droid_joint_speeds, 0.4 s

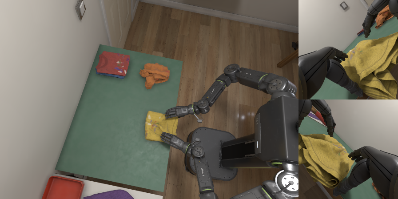R joints 28 40 -65 111 -17 -45 69, 513 -74 43, 46 17 -87, 82 29 49, 81, tips 13 -11 103, 18 89 104, 3 90 106, -11 90 102, -24 88 86. L joints 60 41 -104 110 -20 -53 99, 516 64 45, 45 -17 -88, -82 30 -48, 81, tips 12 10 103, 18 -89 104, 4 -89 105, -11 -90 103, -23 -88 86. Torso joints 725. Base. Camera 674 273 1155, 1 -36 -93, -98 -19 7

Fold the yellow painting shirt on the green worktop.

[-0.03, 0.01, 0.01, 0.01, -0.04, 0.01, 0.02, 0.00, 0.000, 0.000, 0.000, 0.000, 0.000, 0.000, 0.000, 0.000, 0.000, 0.000, 0.000, 0.000, 0.000, 0.000, 0.000, -0.02, 0.01, -0.01, 0.01, -0.08, -0.01, 0.06, 0.00, 0.000, 0.000, 0.000, 0.000, 0.000, 0.000, 0.000, 0.000, 0.000, 0.000, 0.000, 0.000, 0.000, 0.000, 0.000, 0.000, 0.000, 0.000, 0.000]
